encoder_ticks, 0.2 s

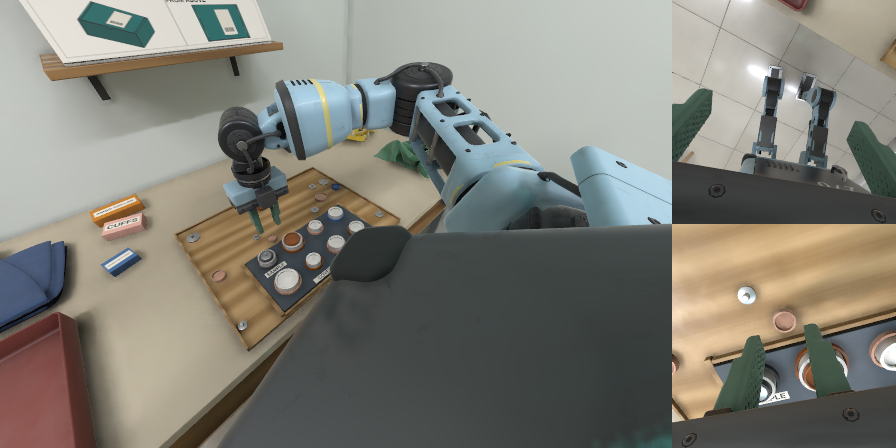R joints 137 57 -107 107 -83 83 -113, 502 -306 67, 0 1 -100, -33 -94 -1, 33. L joints 157 34 -78 114 130 -104 88, 345 122 320, 0 0 -100, 0 -100 0, 110. Torso joints 332. Base. Head -60 45. Camera 179 -70 435, 36 -61 -71, -86 -51 0
3602,2699,832,3265,1099,2992,765,33,3831,2438,1156,3350,3528,865,3054,110,332,0,0,2048,1371,2563

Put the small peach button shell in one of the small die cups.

3594,2699,830,3265,1092,2985,767,33,3831,2438,1156,3350,3528,865,3053,110,332,0,0,2048,1371,2562
